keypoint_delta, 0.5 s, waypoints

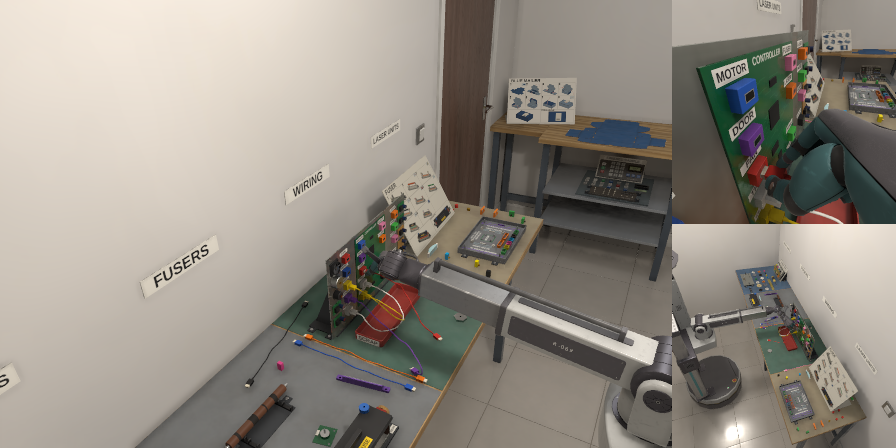R 55 941 1414, -53 75 39, 52 -7 85, 0, tips 18 36 122, 16 61 122, 7 33 70, -8 29 64, -17 31 57. Base. Camera 1964, -3 47 88, 100 6 0

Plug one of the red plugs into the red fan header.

R503503501492495501492495501t502520492i503480494m500500500r500500500l500500501 B500500500
